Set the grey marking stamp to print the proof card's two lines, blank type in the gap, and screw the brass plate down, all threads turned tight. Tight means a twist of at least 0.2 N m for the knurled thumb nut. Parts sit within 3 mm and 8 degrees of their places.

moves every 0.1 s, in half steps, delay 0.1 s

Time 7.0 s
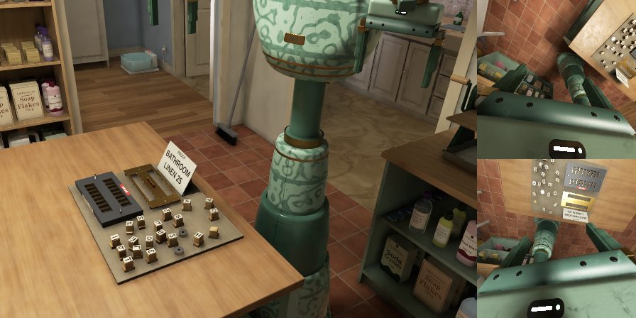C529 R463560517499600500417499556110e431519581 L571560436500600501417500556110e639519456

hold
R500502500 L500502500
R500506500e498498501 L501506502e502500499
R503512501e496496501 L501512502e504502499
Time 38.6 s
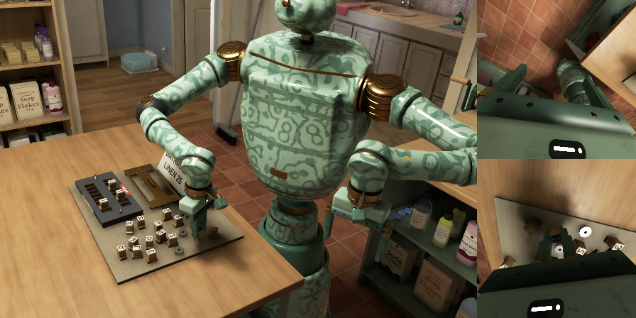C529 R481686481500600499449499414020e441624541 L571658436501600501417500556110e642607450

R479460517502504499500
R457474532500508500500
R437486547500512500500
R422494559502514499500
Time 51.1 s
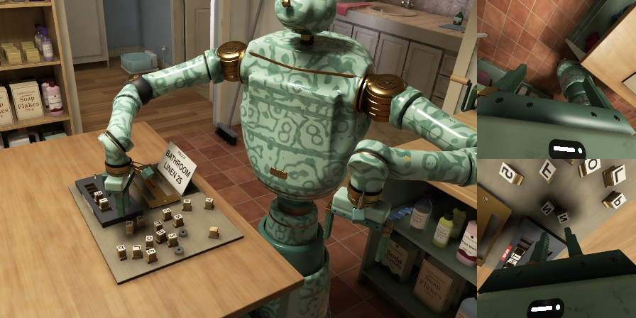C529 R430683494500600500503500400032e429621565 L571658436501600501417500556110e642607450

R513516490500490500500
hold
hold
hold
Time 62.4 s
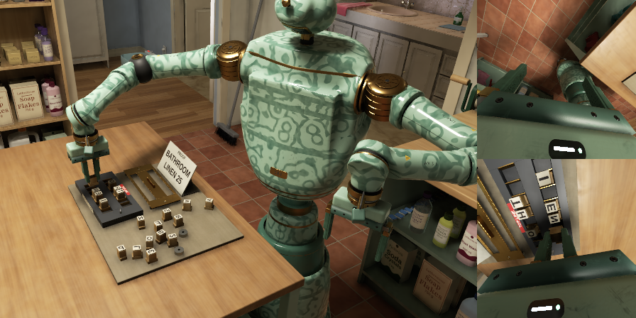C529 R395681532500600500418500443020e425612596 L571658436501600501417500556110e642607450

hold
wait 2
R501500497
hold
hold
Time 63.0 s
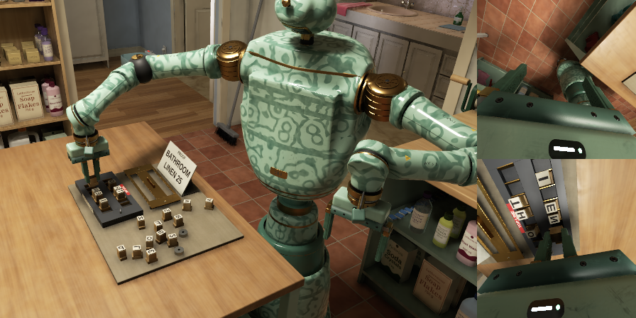C529 R396681531500600500418500443020e425612596 L571658436501600501417500556110e642607450

hold
R501512502
R501528502
R501532502
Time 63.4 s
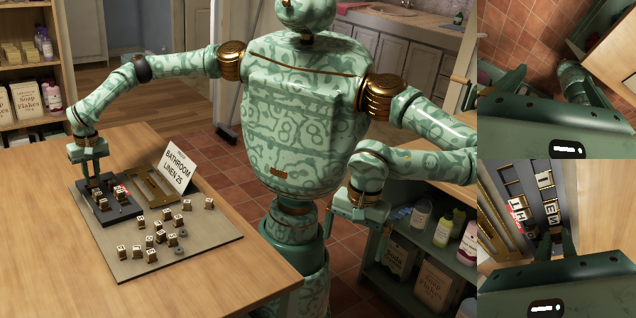C529 R396683532500600500418500443020e425613595 L571658436501600501417500556110e642607450

R501530502
R501526502498500501500
R502522499
R502514499
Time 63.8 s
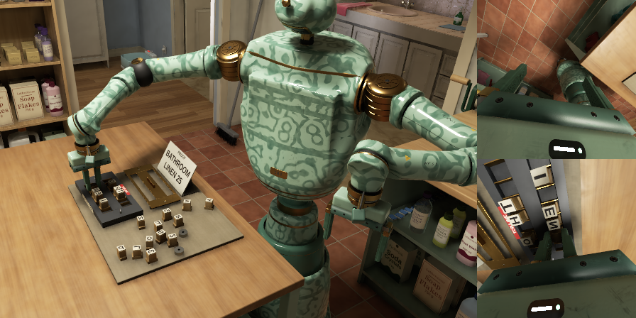C529 R395689532500600500418500443020e425615595 L571658436501600501417500556110e642607450

hold
R501502502
hold
R501502502500500500512
hold
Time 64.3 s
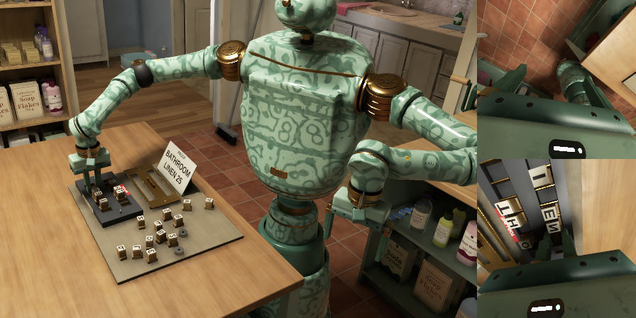C529 R396690531500600500418499443020e425616594 L571658436501600501417500556110e642607450

hold
hold
R500494500
R500474500
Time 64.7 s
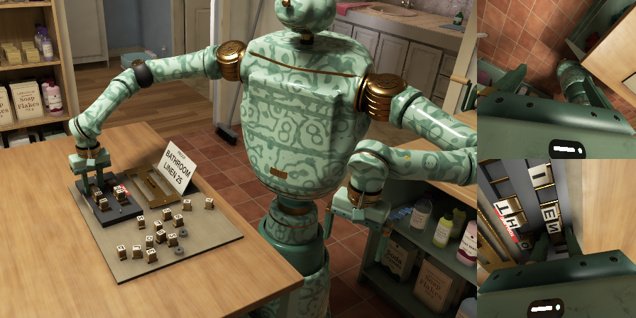C529 R396691532500600500418500443032e425616594 L571658436501600501417500556110e642607450

R502458499500498500500
R512462491500490500500
R525478482499476498500
R548490464501454497500
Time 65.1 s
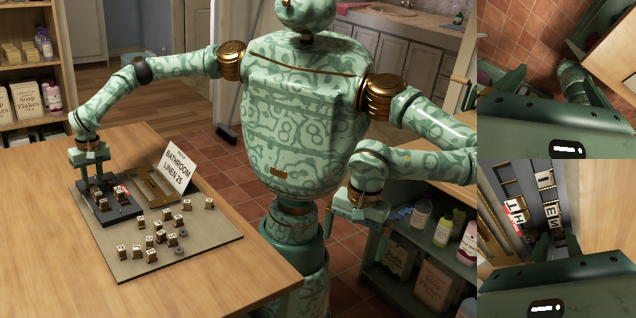C529 R397684530500600499421499439032e425613595 L571658436501600501417500556110e642607450

R569496447500436500500
R586498434500422500500
R594500428500414500500
R595500426500410500500
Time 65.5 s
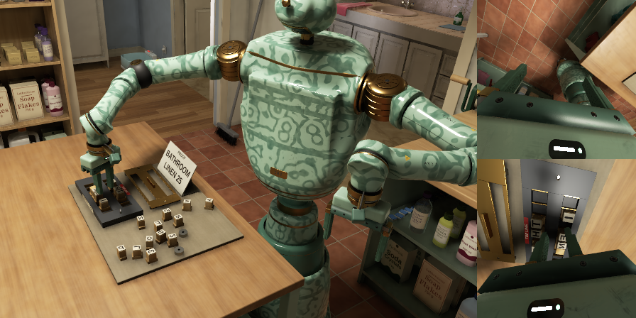C529 R413683518500600500460500408032e425617587 L571658436501600501417500556110e642607450

R595500426500410500500
R591498430499418498500
R581500438499428498500
R560510455500446500500
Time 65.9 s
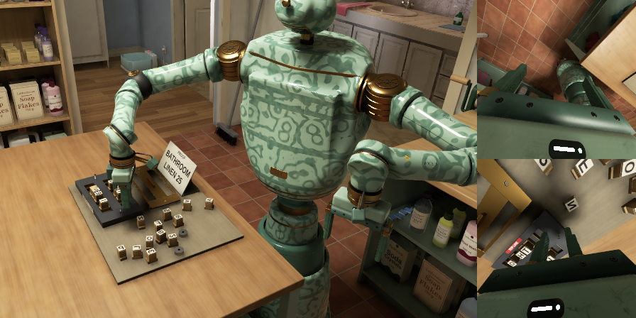C529 R432683503500600500522500402032e427621573 L571658436501600501417500556110e642607450

R537520475500466500500
R517516489
R506506498497496499500
hold
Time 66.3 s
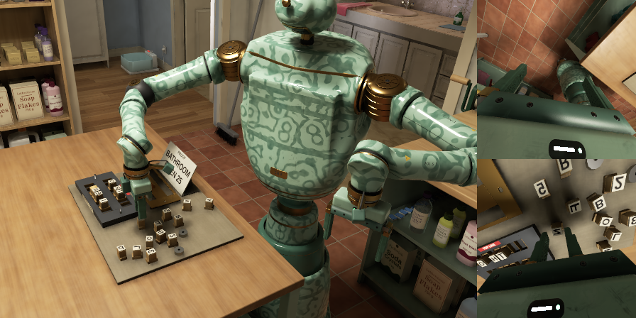C529 R439686498500600500543500410032e429624569 L571658436501600501417500556110e642607450

hold
R498510501500502500500
R496522501500504500500
R499532503
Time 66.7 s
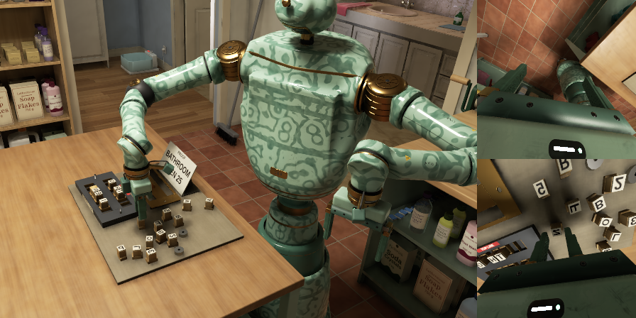C529 R439687498500600500543500410032e429624569 L571658436501600501417500556110e642607450

R501534502500502500500
R500524500
R500508500500500500477
hold
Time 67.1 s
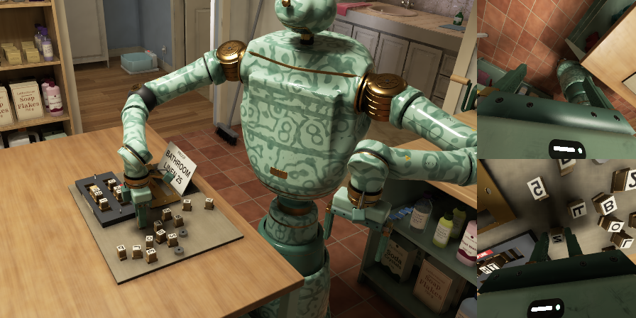C529 R439694498501600500541500409032e430628569 L571658436501600501417500556110e642607450

hold
hold
R500496500
R500484500
R500468500
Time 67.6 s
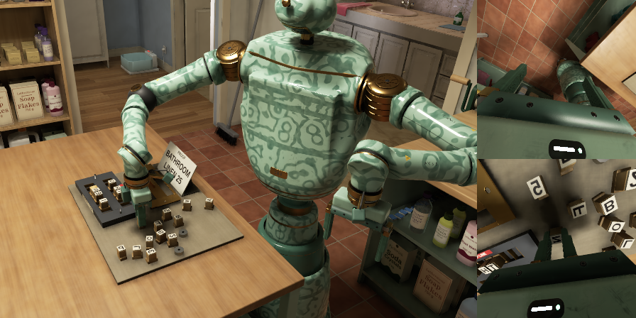C529 R439693498501600500541500409020e430627569 L571658436501600501417500556110e642607450

R500454500
R499450503500502500500
R491454506500510500500
R481460512500522500500
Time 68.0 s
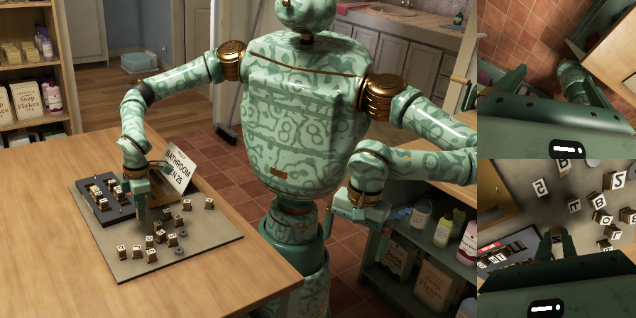C529 R438684498500600500540500408020e428622570 L571658436501600501417500556110e642607450

R464474523502544499500
R446486532502564499500
R434494539500578500500
R429498543501586502500
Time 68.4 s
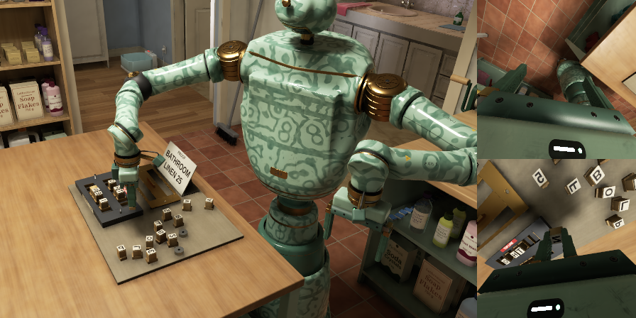C529 R431679502500600500511500401020e426619574 L571658436500600501417500556110e642607450

R427498544501588502500
R427498544501586502500
R433498542500580500500
R439502537500572500500e496484523
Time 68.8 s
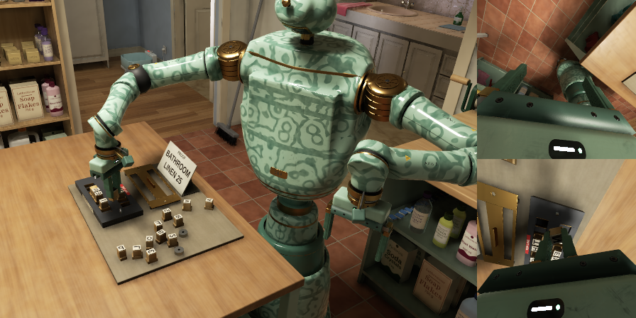C529 R414679513500600500443500418020e425615584 L571658436500600501417500556110e642607450

R455510527500552500500
R472516517501532502500
R488512509501516502500
hold
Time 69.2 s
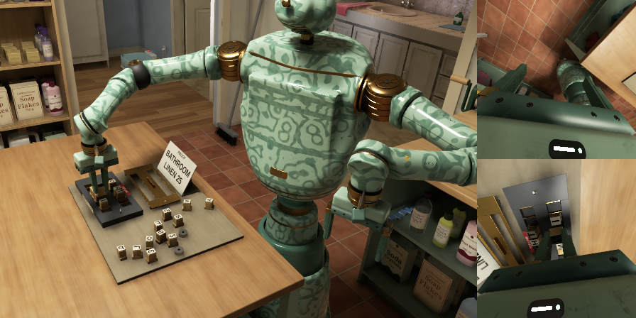C529 R405681517500600500419500441020e424614586 L571658436501600501417500556110e642607450

hold
R501512502
R501528502
R500532500
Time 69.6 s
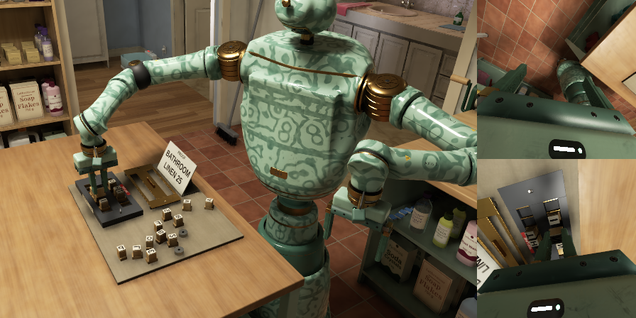C529 R405683518500600500418500443020e425615586 L571658436501600501417500556110e642607450

R500528500
R501526502
R503522501
R501514502
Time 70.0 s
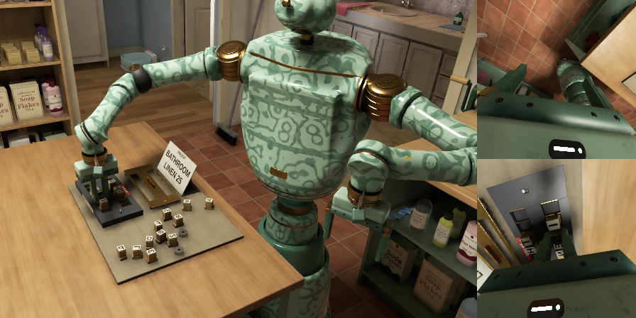C529 R405689518500600500418500443020e425618585 L571658436501600501417500556110e642607450

R501506502
hold
hold
R501500502500500500512
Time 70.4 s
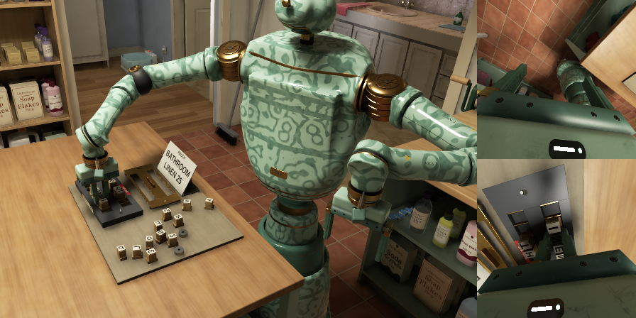C529 R405691518500600500418500443020e425618585 L571658436501600501417500556110e642607450

hold
hold
hold
R500486500
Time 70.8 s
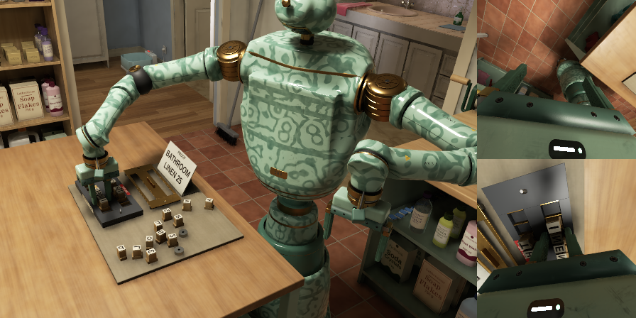C529 R405691518500600500418500443032e425618585 L571658436501600501417500556110e642607450

R500462500
R506456500
R520470496
R542484492
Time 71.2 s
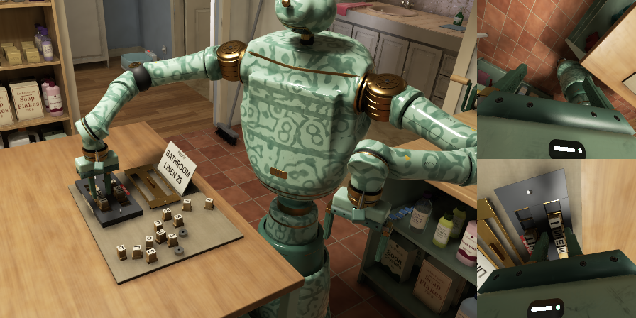C529 R407684518499600500418499443032e425615586 L571658436501600501417500556110e642607450

R570494487501502497500
R592498483
R609500481500504500500
R615500480
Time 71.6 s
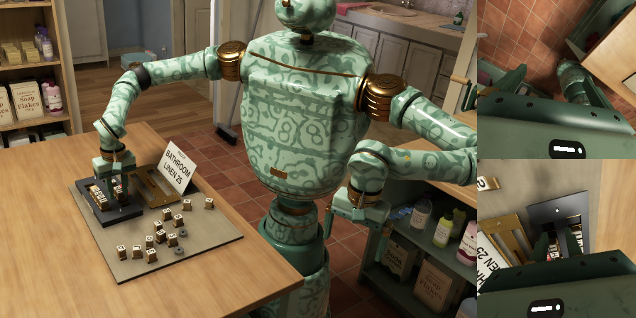C529 R425683514500600500417500444032e425616585 L571658436501600501417500556110e642607450

R614500479
R608500479499502498500
R602498481
R583504487502502499500
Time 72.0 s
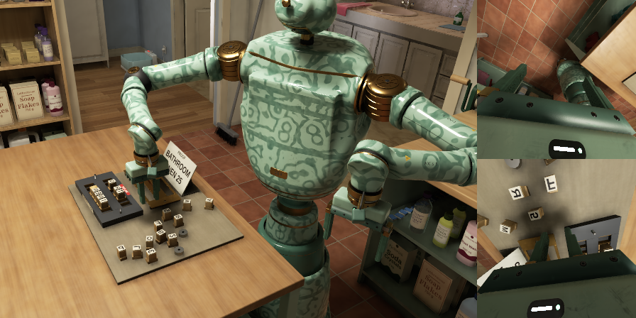C529 R448683510500600499416499446032e426618578 L571658436501600501417500556110e642607450

R555516491502502499500
R532520494
hold
R503502501
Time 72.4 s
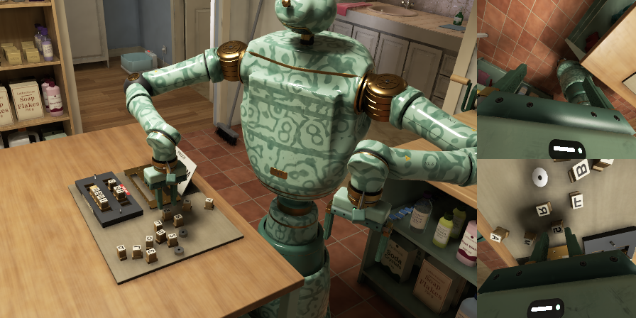C529 R456686508500600500415500447032e427620573 L571658436501600501417500556110e642607450

hold
hold
hold
R499506498500498500500
R499514496
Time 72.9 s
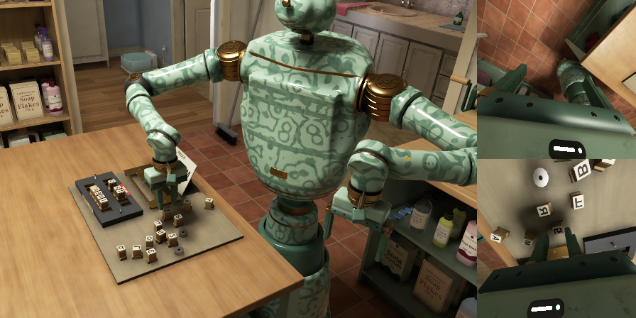C529 R456686508500600500415500447032e427620573 L571658436501600501417500556110e642607450

R499528496
R497536499
R500528500
R501514502
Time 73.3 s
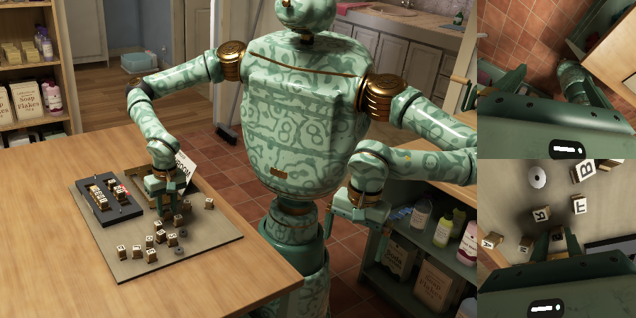C529 R456693508500600500416500446032e428624573 L571658436501600501417500556110e642607450

hold
hold
hold
R500500500500500500477
hold
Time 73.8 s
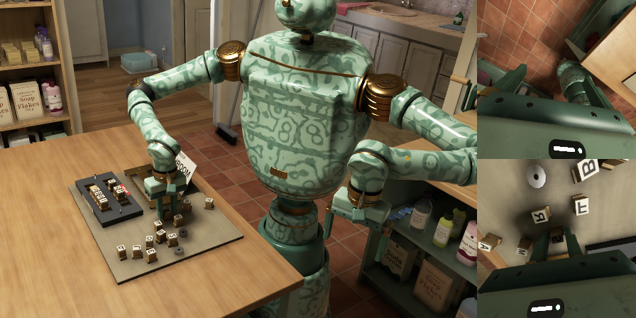C529 R456694508500600500416500446023e428624573 L571658436501600501417500556110e642607450

hold
hold
R501490502
R500474500
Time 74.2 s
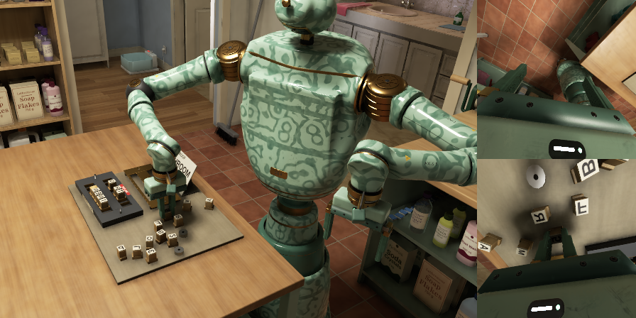C529 R456693508500600500416500446020e428624573 L571658436501600501417500556110e642607450

R500460500
R500450500
R493450505
R482454509500498500500
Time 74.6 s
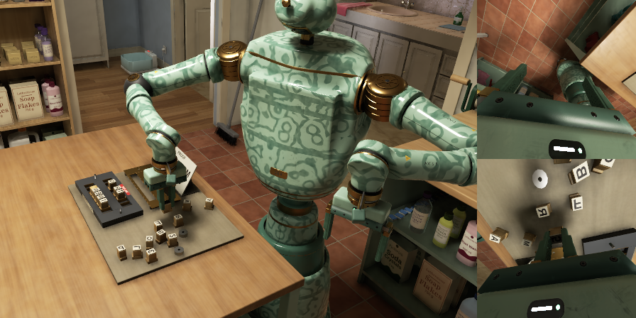C529 R455684508500600500416500446020e426619573 L571658436501600501417500556110e642607450

R464466518
R439480531
R417490541
R405496548
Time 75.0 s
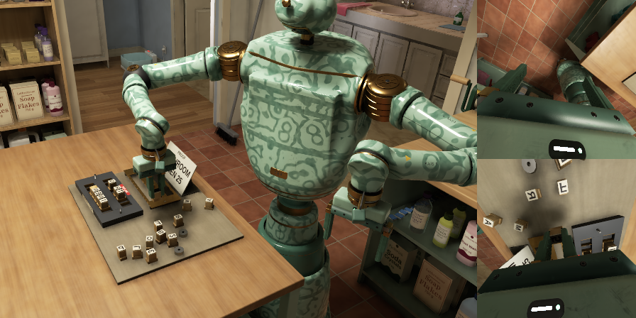C529 R443678514500600500416500445020e425615583 L571658436500600501417500556110e642607450

R401500550500498500500
R399500550
R399500550
R401500550
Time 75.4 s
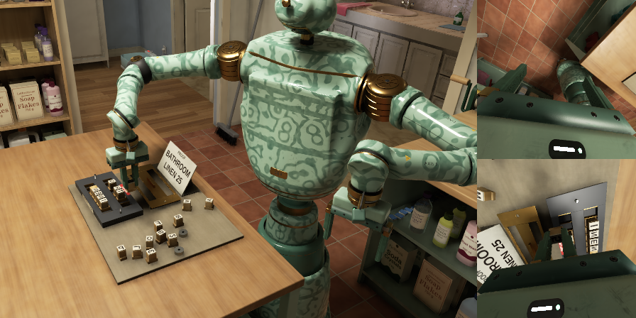C529 R422678524501600500417501444020e425612596 L571658436500600501417500556110e642607450

R401500550
R401498550501498502500
R405498548
R413500545
